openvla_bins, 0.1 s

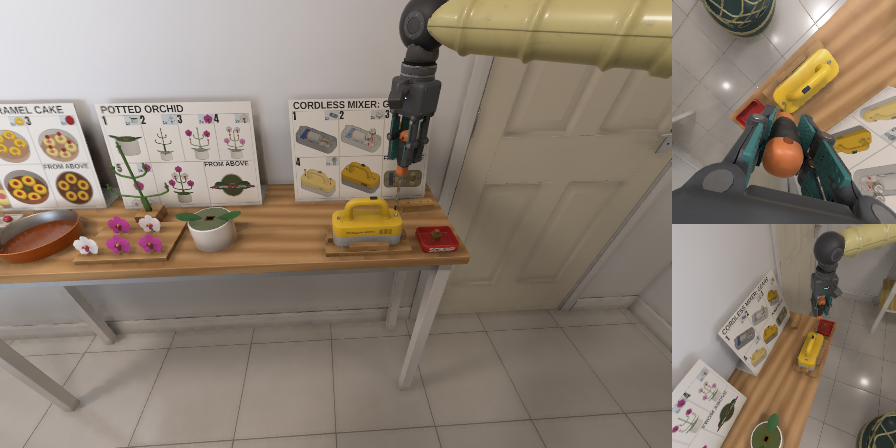R 150 -156 630, 0 78 62, -56 -52 65, 30. Camera 515, 0 -79 -61

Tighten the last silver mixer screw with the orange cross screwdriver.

129 128 128 128 94 103 49
